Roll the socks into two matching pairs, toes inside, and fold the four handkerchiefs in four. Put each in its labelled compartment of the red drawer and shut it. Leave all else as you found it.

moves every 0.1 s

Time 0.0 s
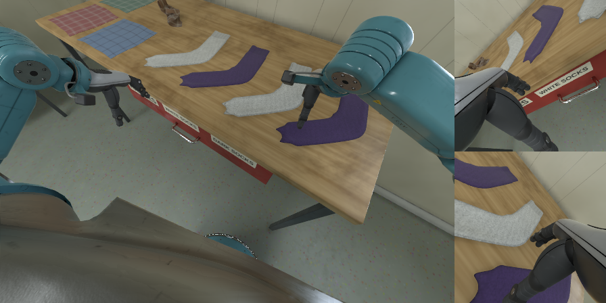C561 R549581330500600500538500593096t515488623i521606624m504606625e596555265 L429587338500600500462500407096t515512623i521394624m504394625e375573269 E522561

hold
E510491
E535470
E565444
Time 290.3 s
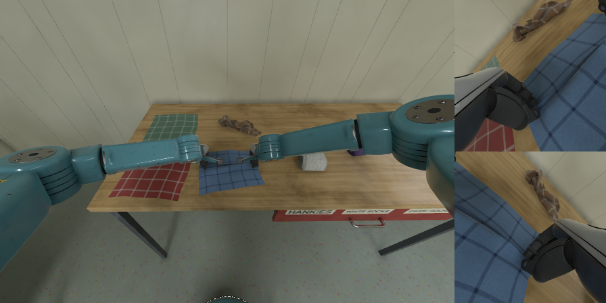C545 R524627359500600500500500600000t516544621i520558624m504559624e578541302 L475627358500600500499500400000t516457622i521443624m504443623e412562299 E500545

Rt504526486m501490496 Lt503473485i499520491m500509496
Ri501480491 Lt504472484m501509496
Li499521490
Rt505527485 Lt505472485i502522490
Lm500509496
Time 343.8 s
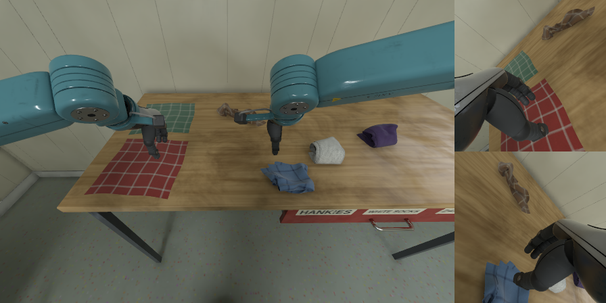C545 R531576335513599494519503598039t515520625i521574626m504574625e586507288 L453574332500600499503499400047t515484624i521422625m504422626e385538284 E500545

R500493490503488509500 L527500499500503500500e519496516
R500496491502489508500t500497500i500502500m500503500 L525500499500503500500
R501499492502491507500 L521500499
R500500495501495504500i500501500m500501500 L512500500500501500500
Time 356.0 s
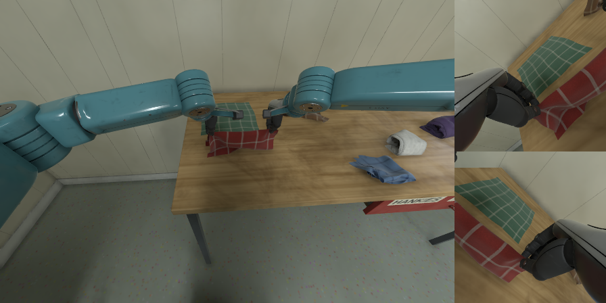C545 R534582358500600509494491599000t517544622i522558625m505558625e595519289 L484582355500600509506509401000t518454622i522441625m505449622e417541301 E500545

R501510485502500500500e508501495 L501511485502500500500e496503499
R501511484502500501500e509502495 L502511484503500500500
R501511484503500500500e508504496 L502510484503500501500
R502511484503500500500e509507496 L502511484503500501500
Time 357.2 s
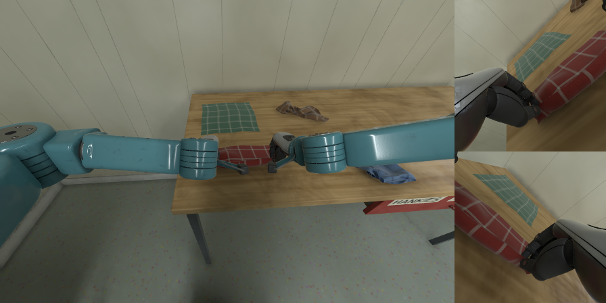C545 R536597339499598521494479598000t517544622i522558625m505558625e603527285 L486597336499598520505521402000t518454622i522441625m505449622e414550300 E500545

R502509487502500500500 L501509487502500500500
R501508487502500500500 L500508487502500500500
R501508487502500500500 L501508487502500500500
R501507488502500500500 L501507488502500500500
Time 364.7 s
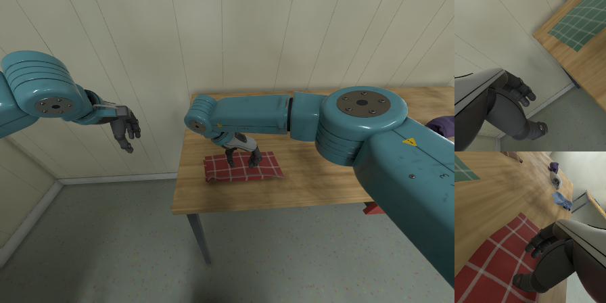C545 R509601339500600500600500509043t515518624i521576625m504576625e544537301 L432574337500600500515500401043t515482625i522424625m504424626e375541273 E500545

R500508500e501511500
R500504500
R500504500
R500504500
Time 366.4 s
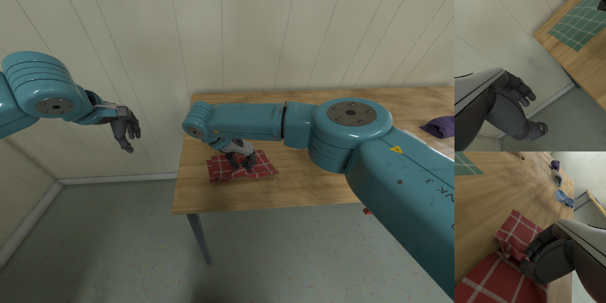C545 R507604339500600500600500509008t516538622i521560623m504563624e542541301 L432574337500600500515500401043t515482625i522424625m504424626e375541273 E500545

Rt499489503i500506502m500503502
R498501500t499493502i500503502m500500501
R498501500
R497502500t500500501i501499501m500498501
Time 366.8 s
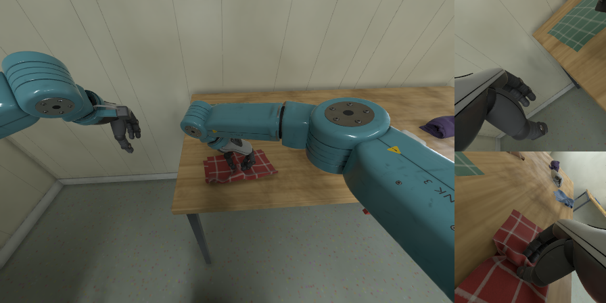C545 R506603339500600500600500509018t515531624i521564626m504564625e541541301 L432574337500600500515500401043t515482625i522424625m504424626e375541273 E500545

R497502500t500505499i500497499m500499499
R497502499t502516496i500490497m500495498
Rt503525491i499484494m500492497
R498501500t504529486i499481492m500490496
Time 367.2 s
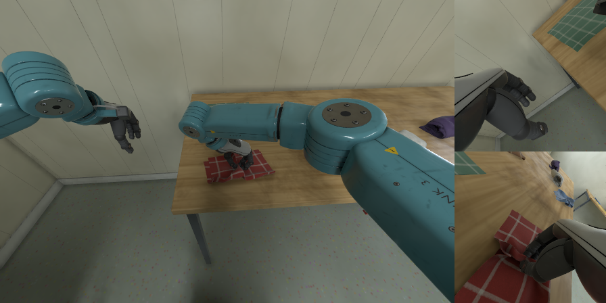C545 R505604339500600500600500509000t516542622i521556623m504559623e540541301 L432574337500600500515500401043t515482625i522424625m504424626e375541273 E500545

R498501500t503526486i499482492m500491496
R497501500t503526486m500492497
Rt504527485i500480491m501491496
R498501499t504528485
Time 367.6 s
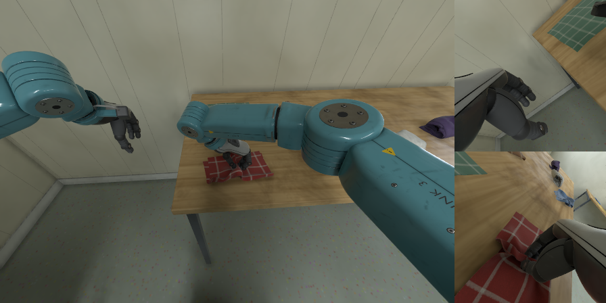C545 R504604339500600500600500509000t515543622i519557624m504557623e539541301 L432574337500600500515500401043t515482625i522424625m504424626e375541273 E500545

R498501499i501479490m501490496
R498501500i500478490
R498501500t504528484
R499501500t503529484
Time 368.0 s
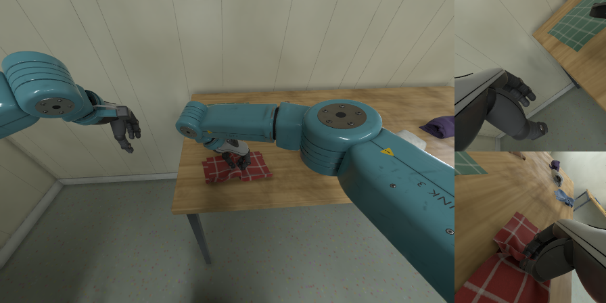C545 R503603339500600500600500509000t517543622i523557624m505558624e538541300 L432574337500600500515500401043t515482625i522424625m504424626e375541273 E500545

Rm500489495
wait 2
R500495500t503530484
R500489500
R501484501
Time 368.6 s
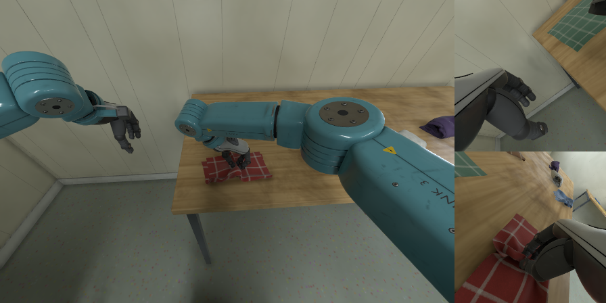C545 R503601338500600500600500509000t517543622i523557624m504557624e539540300 L432574337500600500515500401043t515482625i522424625m504424626e375541273 E500545

R502483501i496477489
R502482500t503530483
R502481500
R502480501m501489495
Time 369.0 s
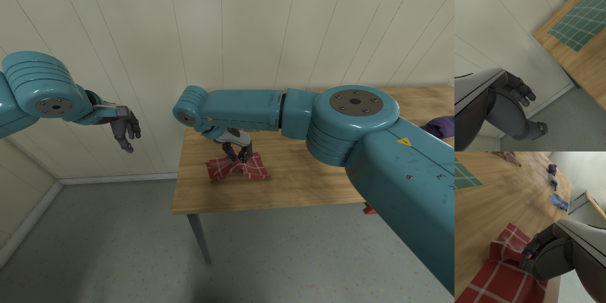C545 R504594339500600500600500509000t517542622i523557625m504557624e540536301 L432574337500600500515500401043t515482625i522424625m504424626e375541273 E500545

R503479501500501501500
R506478499499501504500
R508477498499501506500m500488495e519481501
R511477497500501506500e522477500
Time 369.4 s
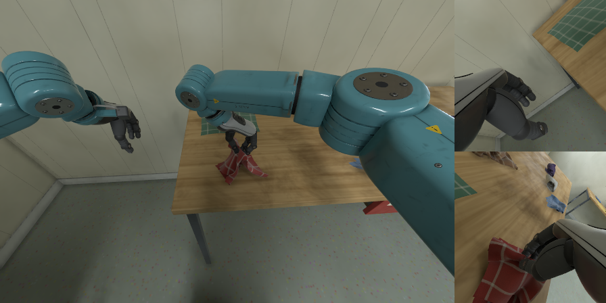C545 R506584338495600500600505508000t517542622i523556625m505557625e545529301 L432574337500600500515500401043t515482625i522424625m504424626e375541273 E500545

R513478496500502506500t503531483e523477499
R514482496499502507500e525480498
R515485496498501507500e525479496
R516489496499500508500i496477489e527482496
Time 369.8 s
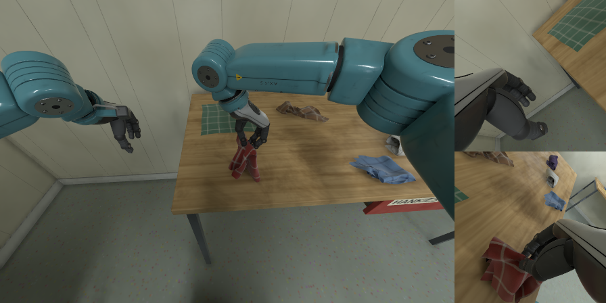C545 R512576337485599499599515506000t517542623i523556625m505557625e555520300 L432574337500600500515500401043t515482625i522424625m504424626e375541273 E500545

R517491496499500508500m500488494e529483494
R518492496499500508500t503532482e531487493
R519493495499500508500e532489492
R520495495499500508500e530489492
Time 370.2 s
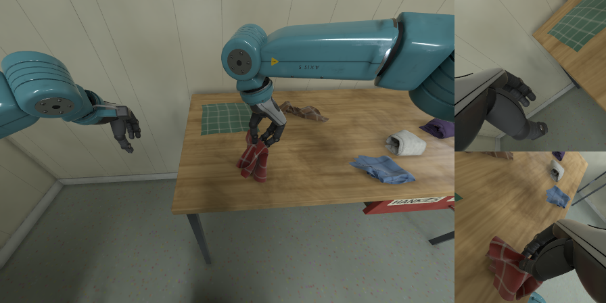C545 R519573335473596499596527506000t517542623i523556625m504556625e568514297 L432574337500600500515500401043t515482625i522424625m504424626e375541273 E500545

R521495496499500508500e531493490
R521495496499500507500
R521496496499500507500
R520498496499500507500
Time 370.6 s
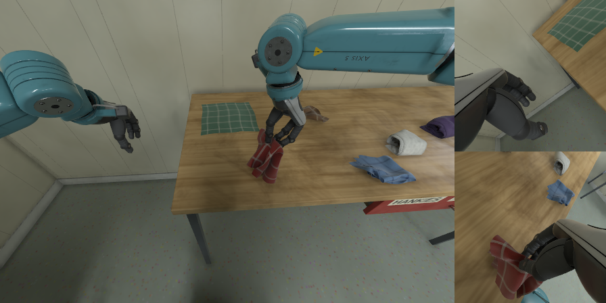C545 R527570332463593498593537506000t517542623i523556625m504556625e581512293 L432574337500600500515500401043t515482625i522424625m504424626e375541273 E500545

R519499496499500506500
R518499496499500505500
R516499497500500504500
R510500498500501503500
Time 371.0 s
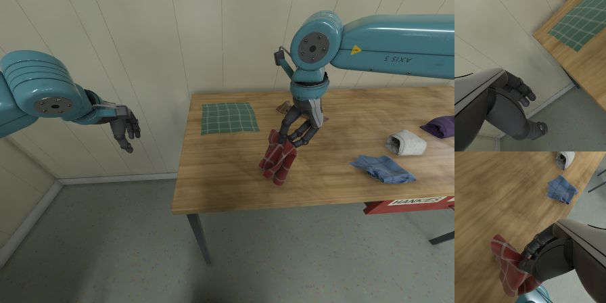C545 R535570331456590497589544506000t517542623i523556625m504556625e592514289 L432574337500600500515500401043t515482625i522424625m504424626e375541273 E500545

R504501499
R504505500
R506508500500500501500
R509511500
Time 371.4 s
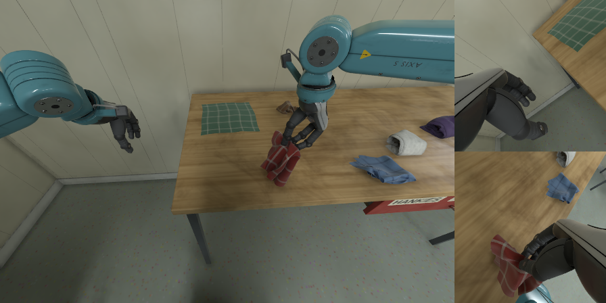C545 R537572331454589498589546505000t517542623i523556625m504556625e594515288 L432574337500600500515500401043t515482625i522424625m504424626e375541273 E500545

R511512501500500502500
R512512501
R512513500500500502500
R513513500500500502500
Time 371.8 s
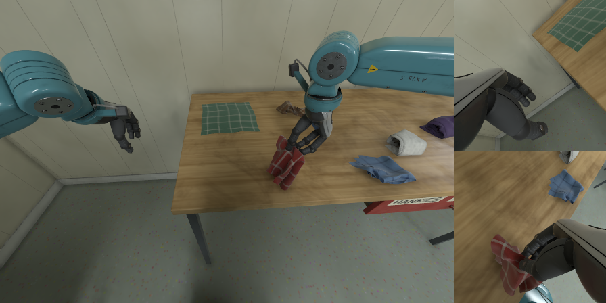C545 R541577331452588498587548505000t517542623i523556625m504556625e599519286 L432574337500600500515500401043t515482625i522424625m504424626e375541273 E500545

R514513500500500503500
R515513500500500503500
R517514500499500503500
R518513501499500503500
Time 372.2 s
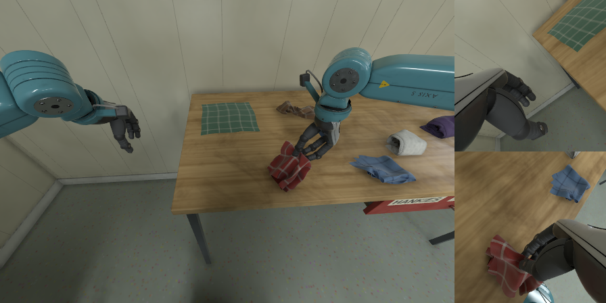C545 R548582331448585497585552505000t517542623i523556625m504556625e605523283 L432574337500600500515500401043t515482625i522424625m504424626e375541273 E500545

R519513501500500503500
R519513501500500504500
R519513500500500504500
R519512500500500503500
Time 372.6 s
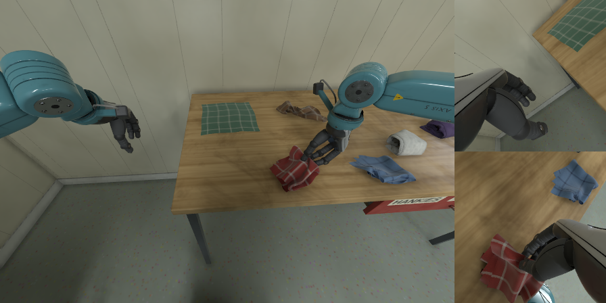C545 R556588331443582497582557504000t517542623i523556625m504556625e611528278 L432574337500600500515500401043t515482625i522424625m504424626e375541273 E500545

R519512501500500503500
R519511501500500503500
R518511501500500502500
R518510501500500502500
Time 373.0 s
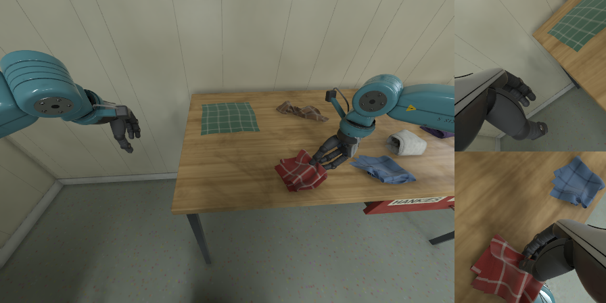C545 R564593331440580496580560505000t517542623i523556625m504556625e615531273 L432574337500600500515500401043t515482625i522424625m504424626e375541273 E500545

R517510501500500502500
R517510501500500502500
R516509501500500502500
R515508501
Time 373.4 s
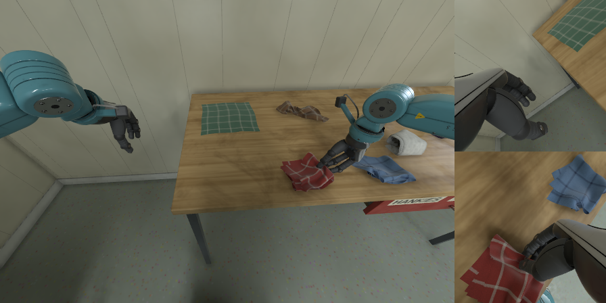C545 R571597332438578496578562505000t517542623i523556625m504556625e618534270 L432574337500600500515500401043t515482625i522424625m504424626e375541273 E500545

R514507501500500501500
R513507500500500501500
R512506500500500502500
hold
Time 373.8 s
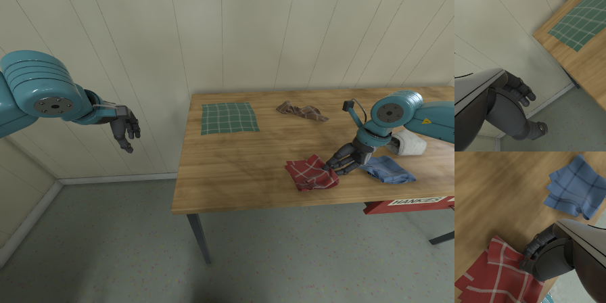C545 R576600332436577496577564505000t517542623i523556625m504556625e620535267 L432574337500600500515500401043t515482625i522424625m504424626e375541273 E500545

R502501500
hold
hold
R501499501
Rt502524488i497483492m501492496
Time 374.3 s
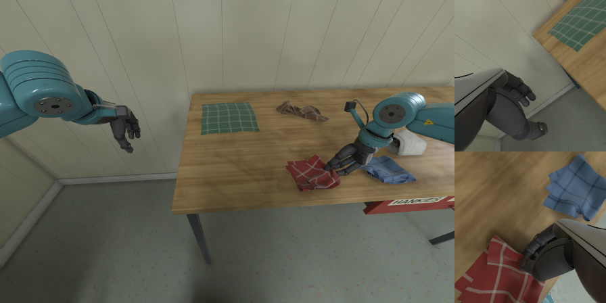C545 R577600332436576496576564505000t517542623i523556625m504556625e620536267 L432574337500600500515500401043t515482625i522424625m504424626e375541273 E500545

R501498500t499507497i498495498m500499499
R502498500t498494501i499502500m500503500
Rt499489502i501507501m499507501
R501499500t499490502i501505501m500505501
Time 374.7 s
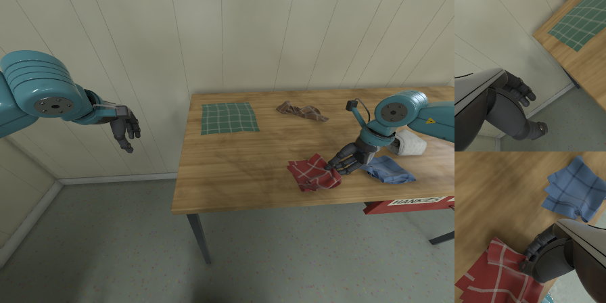C545 R578599332436576496576564505006t515537624i521558625m504559625e621536267 L432574337500600500515500401043t515482625i522424625m504424626e375541273 E500545

R501499500t500489501i500508501m500507501
R502498500t500497500i500502500m500502500
Rt500494500i500506500m500506500
R502499500t500499500i500501500m500501500
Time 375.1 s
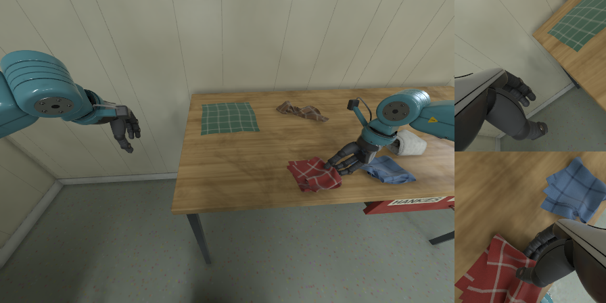C545 R578599332436576496576564505021t515528624i521564626m504565625e621535267 L432574337500600500515500401043t515482625i522424625m504424626e375541273 E500545

R502499500t500494500i500506500m500506500
Ri500505500m500505500
R501499500
R501499500t500499500i500501500m500501500
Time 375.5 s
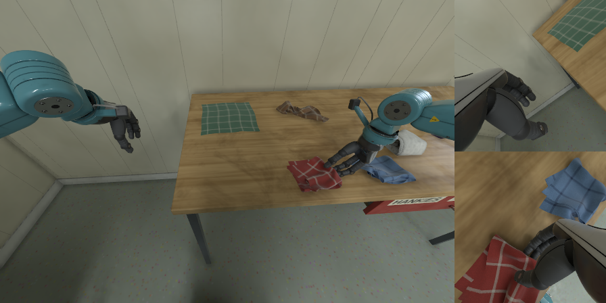C545 R579598332436576496576564505033t515523624i521570626m504571625e621535266 L432574337500600500515500401043t515482625i522424625m504424626e375541273 E500545

R503496500t500497500i500503500m500502500
R507493500t500498500i500502500
R509491501t500496500i500504500m500504500
R509491501t500498500i500501500m500502500
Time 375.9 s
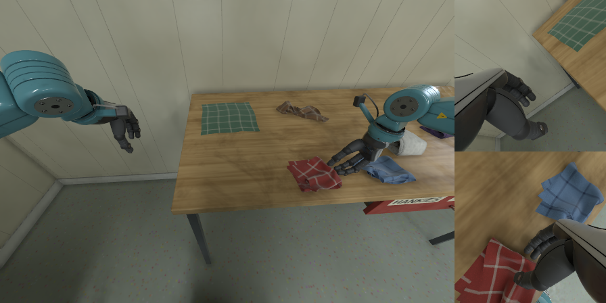C545 R581596332436576496576564505037t515521624i521573626m504573625e621535265 L432574337500600500515500401043t515482625i522424625m504424626e375541273 E500545

R508491501t500496500i500504500m500504500
R507491501500499499500
R501489501501494495500
R493487500503489491500
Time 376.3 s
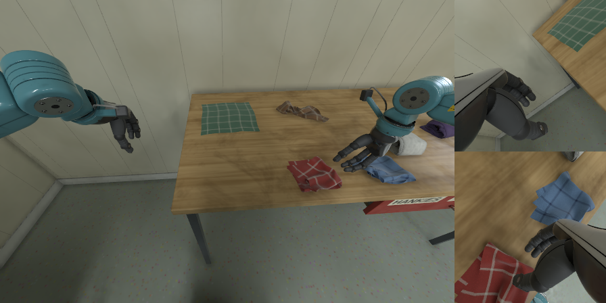C545 R584592332438578494578562507045t515517624i521577626m504577625e621533265 L432574337500600500515500401043t515482625i522424625m504424626e375541273 E500545

R489485500504486489500e494487507
R489486500503485488500
R489486500503485488500
R489487500503486489500
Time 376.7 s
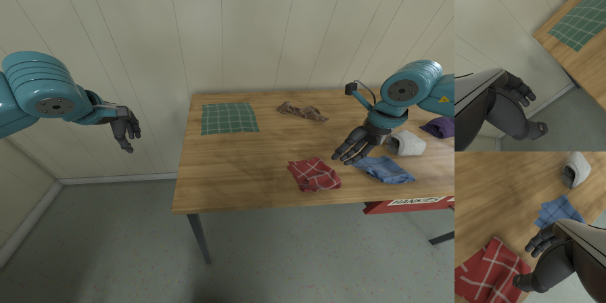C545 R580586332454588487584547528045t515517624i521577626m504577625e619529269 L432574337500600500515500401043t515482625i522424625m504424626e375541273 E500545

R489486500503486489500
R490487500503486490500
R494492500502491493500
hold
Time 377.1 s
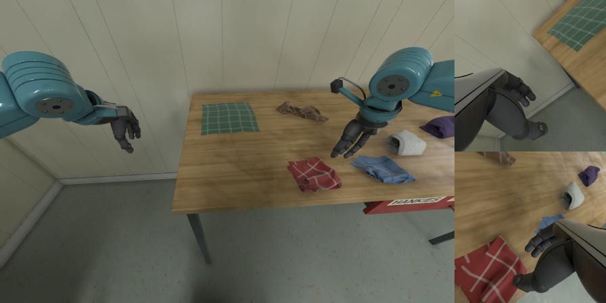C545 R577581332470594484583534545045t515517624i521577626m504577625e616526271 L432574337500600500515500401043t515482625i522424625m504424626e375541273 E500545

hold
hold
R494500498501496500500
R488500496502492499500i500499500m500499500
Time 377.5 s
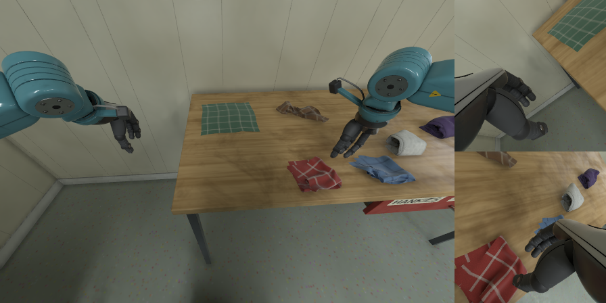C545 R576581332471594484582534547045t515517624i521577626m504577625e616526271 L432574337500600500515500401043t515482625i522424625m504424626e375541273 E500545

R485500495503489498500
R484500494504488498500
R484500494504487498500
R484501494504486498500t500501500
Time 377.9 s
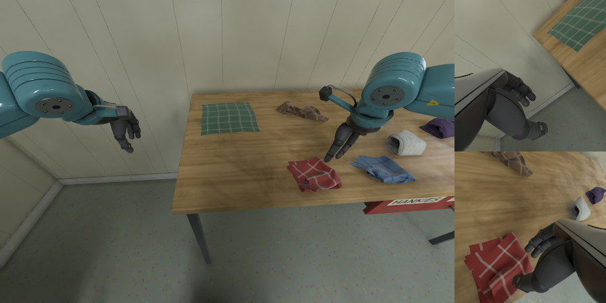C545 R569581329477596484573528562044t515517624i521576626m504576625e616525271 L432574337500600500515500401043t515482625i522424625m504424626e375541273 E500545

R483502494504485497500
R483502494504485497500
R484502494504484497500
R486503494505483498500e501499498
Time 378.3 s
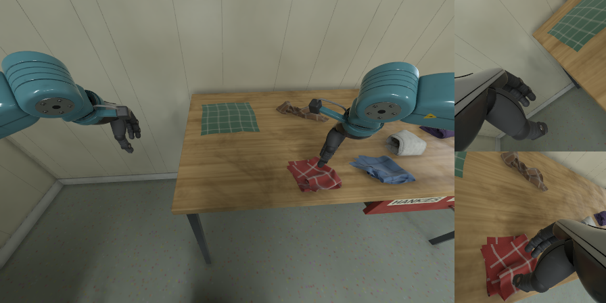C545 R563582327485598486558521579044t515518624i521576626m504576625e616526272 L432574337500600500515500401043t515482625i522424625m504424626e375541273 E500545

R487503495505483498500e502498497
R488503495505483497500
R489504496505484497500
R491505496505484497500t500501500i500498500
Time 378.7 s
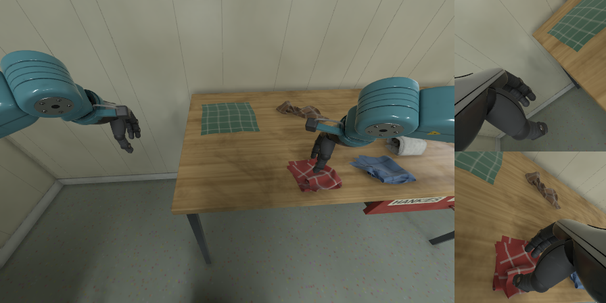C545 R558584325492599490538512592044t515518624i521576626m504576625e616525271 L432574337500600500515500401043t515482625i522424625m504424626e375541273 E500545

R493506497505484497500i500499500m500499500
R494506497504484497500
R496507498504485498500
R498508498504486498500
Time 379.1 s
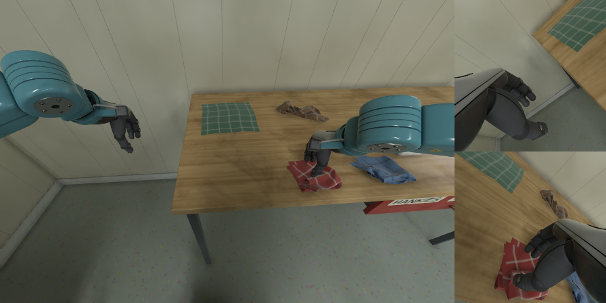C545 R555586324498600496515504599042t515518624i521575626m504575625e618528269 L432574337500600500515500401043t515482625i522424625m504424626e375541273 E500545

R499513499503490499500
R499519500502494499500
R500527500
R500532500
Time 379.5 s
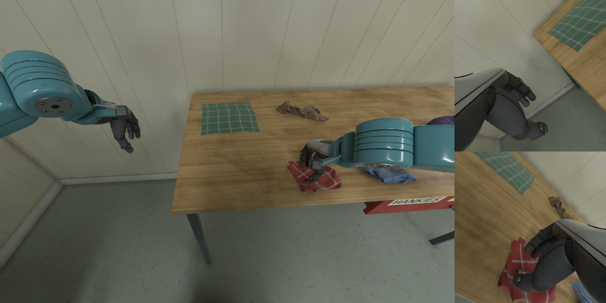C545 R555594324500600499505501600042t515518624i521575626m504575625e619532268 L432574337500600500515500401043t515482625i522424625m504424626e375541273 E500545

R500524500
R500512500
R500505500
R500504500e499499501
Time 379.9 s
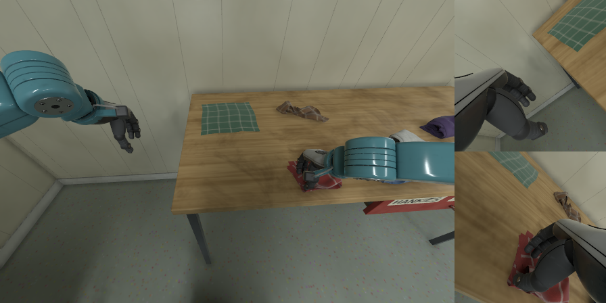C545 R555601324500600499505501600042t515518624i521575626m504575625e619535270 L432574337500600500515500401043t515482625i522424625m504424626e375541273 E500545

R500504500e499498501
R500504500
hold
Rt501498500i500502500m500502500
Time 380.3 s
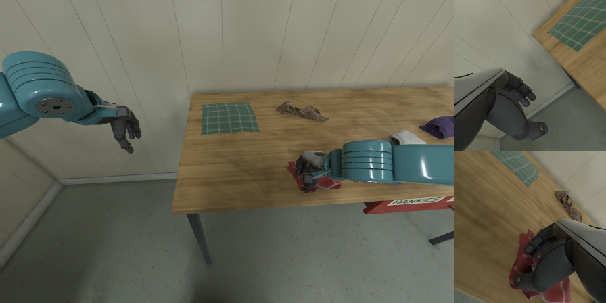C545 R555603324500600499505501600042t515519624i521575626m504575625e618535270 L432574337500600500515500401043t515482625i522424625m504424626e375541273 E500545

R500501501500499500500
R500501502500497500500t501497500i500503500m500502500
R500501502500497500500t501495500i500505500m500503500
R499501503500498500500i500504499m500502500
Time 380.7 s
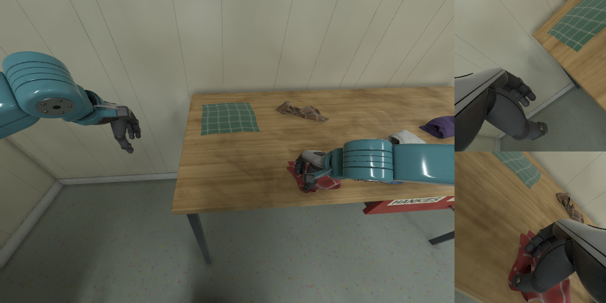C545 R555603325500600499502501600047t515516624i521578626m504577625e619535270 L432574337500600500515500401043t515482625i522424625m504424626e375541273 E500545

R499501503500498500500t500494500i500506499m500504500
R499501502500498500500
R500501502500498500500t501493500i500506500m500506500
R499501503500498500500i500502501
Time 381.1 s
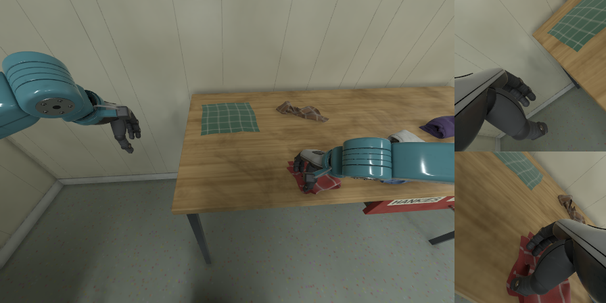C545 R555603326500600499499501600057t515510624i521584625m504581625e619535270 L432574337500600500515500401043t515482625i522424625m504424626e375541273 E500545

R499501503500498500500t501493500i500502501m500508500
R499500503500498500500i500501500m501507500
R500500503500498500500t499498500i500504500m501508500
R500501503t499499500i500506500m500508500
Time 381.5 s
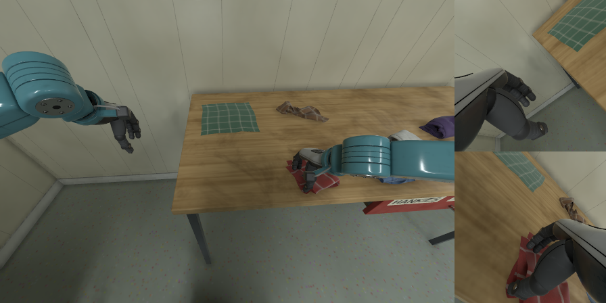C545 R554603327500600499496501600068t516504624i521586625m505589625e618535270 L432574337500600500515500401043t515482625i522424625m504424626e375541273 E500545

R499501502500499500500t499499500i500507500m500507500
R499501502500498500500t500498500i500506500m500506500
R499500503t500497500i500506499m500505500
R500500503t500496500i500506499m500505500
